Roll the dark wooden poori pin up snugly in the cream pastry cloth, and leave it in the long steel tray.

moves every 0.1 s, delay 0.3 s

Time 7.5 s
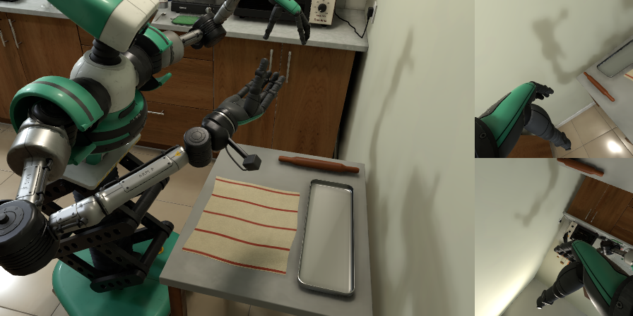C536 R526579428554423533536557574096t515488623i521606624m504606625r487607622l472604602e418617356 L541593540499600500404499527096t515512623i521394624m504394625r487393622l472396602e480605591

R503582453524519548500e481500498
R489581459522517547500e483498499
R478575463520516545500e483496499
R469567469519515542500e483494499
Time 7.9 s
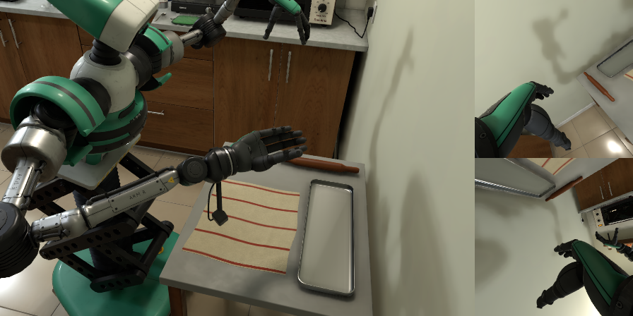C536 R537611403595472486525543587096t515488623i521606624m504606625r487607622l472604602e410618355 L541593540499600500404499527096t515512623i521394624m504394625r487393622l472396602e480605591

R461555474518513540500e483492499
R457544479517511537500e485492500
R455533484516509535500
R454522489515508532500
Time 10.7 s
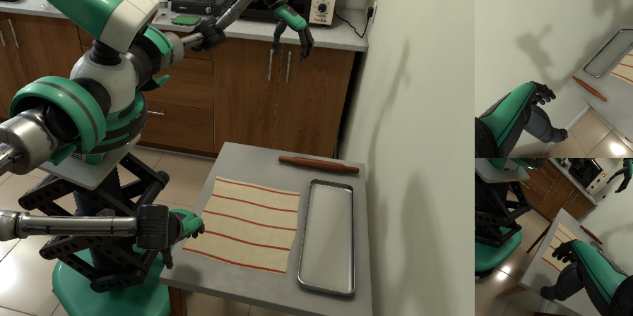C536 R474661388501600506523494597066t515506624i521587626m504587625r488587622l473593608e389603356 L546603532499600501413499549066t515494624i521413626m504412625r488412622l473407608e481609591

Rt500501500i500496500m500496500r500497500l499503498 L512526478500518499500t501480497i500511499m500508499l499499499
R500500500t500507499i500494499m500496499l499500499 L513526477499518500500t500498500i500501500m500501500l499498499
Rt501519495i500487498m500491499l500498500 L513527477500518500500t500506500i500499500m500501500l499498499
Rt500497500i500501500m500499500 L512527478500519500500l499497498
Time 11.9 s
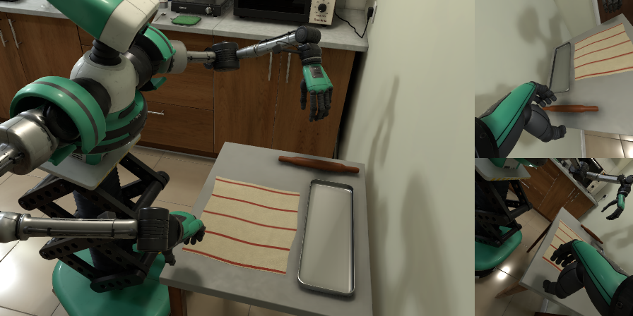C536 R474662388501600506523494597044t515518624i521576625m504576625r488577622l472579609e389604356 L561638503499600501477499597056t515489624i521418625m504417625r488417622l473418611e496622572

L512530483500517499500
L511533488500516500500
L511533492500514500500
L509527496500511499500
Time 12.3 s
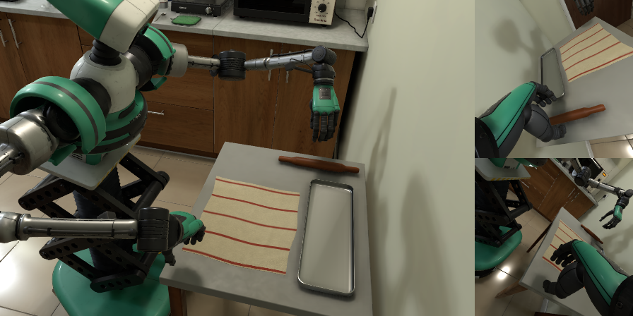C536 R474662388501600506523494597044t515517624i521576625m504576625r488577622l472579609e389604356 L566650494500600500504500600056t515489624i521418625m504417625r488417622l473418611e502625560

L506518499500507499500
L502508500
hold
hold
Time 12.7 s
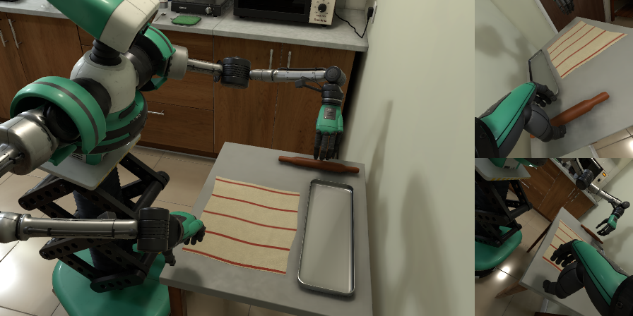C536 R474662388501600506523494597044t515517624i521576625m504576625r488577622l472579609e389604356 L570662491500600500522500598056t515489624i521418625m504417625r488417622l473418611e505627548

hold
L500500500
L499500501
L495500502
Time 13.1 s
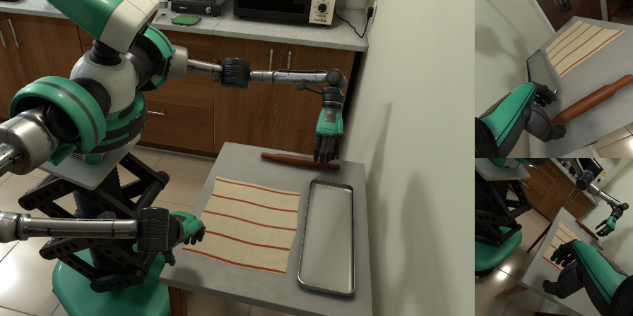C536 R474662388501600506523494597044t515517624i521576625m504576625r488577622l472579609e389604356 L570663491500600500523500597056t515489624i521418625m504417625r488417622l473418611e505627546

L488499503500501500500
L479499504
L473499505e487509529
L476500506
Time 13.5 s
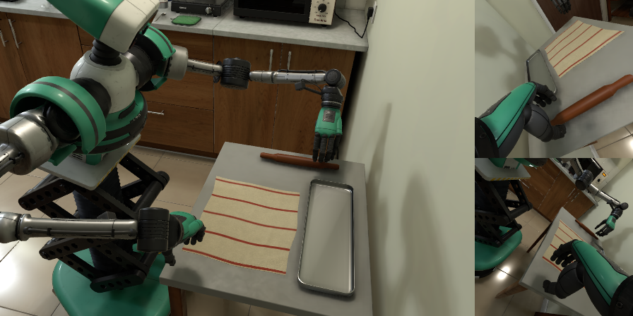C536 R474662388501600506523494597044t515517624i521576625m504576625r488577622l472579609e389604356 L569664491500600500523500597056t515489624i521418625m504417625r488417622l473418611e504627548

L482500504
L491501501
R500500500 L497500500
hold
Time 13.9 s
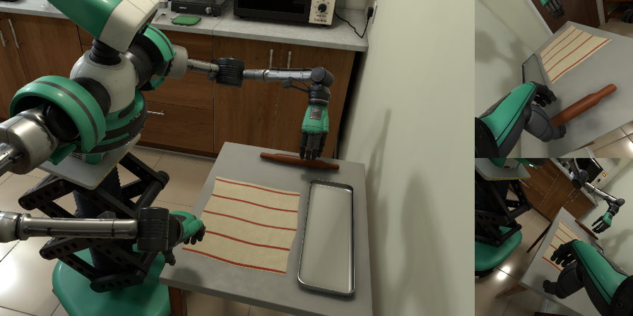C536 R474662388501600506523494597044t515517624i521576625m504576625r488577622l472579609e389604356 L560663493501600500524499597056t515489624i521418625m504417625r488417622l473418611e500631558

L500499500
L500500500t500497500i500503500m500503500r500503500l499493498
L498504500i500501500m500501500r500504500l499499498
L496509501t500492500i500504500m500502500r500506500l499503498
L495514502t500496500i500504500m500504500r500504500l499498499
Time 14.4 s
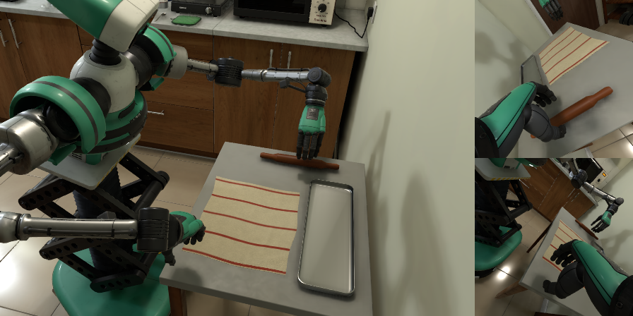C536 R474662388501600506523494597044t515517624i521576625m504576625r488577622l472579609e389604356 L558663494500600500524500597056t515489624i521418625m504418625r488417622l473418611e499632560

L495518502t500496500i500505500m500505500r500503500l500501499
L496520501t500501500i500501500m499500500l500503500
L499517500t500495500i500502500m500500499
L500512500t500499500m500502500l500500499
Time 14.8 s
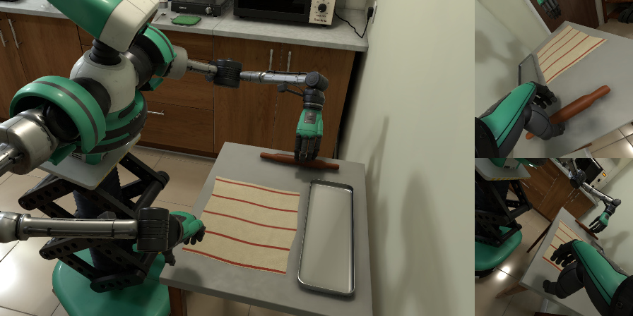C536 R474662388501600506523494597044t515517624i521576625m504576625r488577622l472579609e389603356 L556668494500600500524500597046t515483624i521422625m504421625r488423622l472417610e498633561

L500506500t500497500i500502500m500502500l500501500
Lt499501500l500501500
Lm500501500
L500500500t500498500i500503500m500502500r500503500l500502500
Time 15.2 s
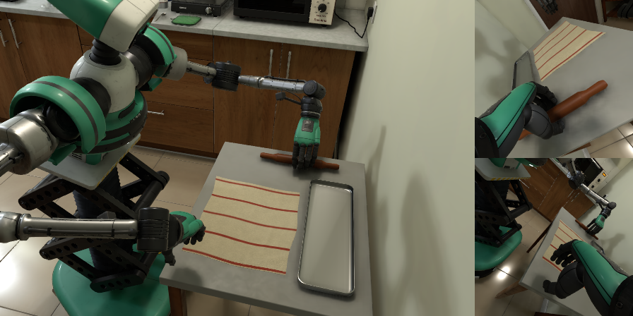C536 R474662388501600506523494597044t515517624i521576625m504576625r488577622l472579609e389603356 L556675494500600500524500597042t516481624i521425625m504423625r488424622l473421609e497636562

Lt500492500i500508500m500508500r500509500l500508500
Lt500489500i500510500m500511500r500511500l500511500
Lt500496499i500502499m500501500r500505500l500506500
Lt501493499i500504499m500501500r500504500l500505500
Lt501489497i500505498m500500499r500502499
